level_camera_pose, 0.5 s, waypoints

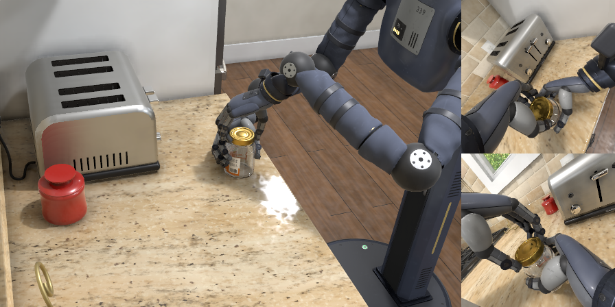R 76 829 1146, 25 37 -90, -96 -1 -27, 56, tips 16 10 124, 22 80 125, 5 82 125, -12 85 121, -27 83 109. L 76 776 1158, 0 100 0, 98 0 -21, 51, tips 22 -15 124, 21 -82 125, 3 -81 125, -13 -72 122, -27 -84 110. Camera 882, 4 58 81, 100 -6 0
R519707536525537410404499473056t500500500i500500500m500500500r500500500l500500500 L519694540500600500598500479051t500500500i500500500m500500500r500500500l500500500

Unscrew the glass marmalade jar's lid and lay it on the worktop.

R519708537525537410404500473041t502546487i499475495m500484496r500494500l500496501 L518694540500600500584500554037t498456485i499530493m502517495r501503499l500499500
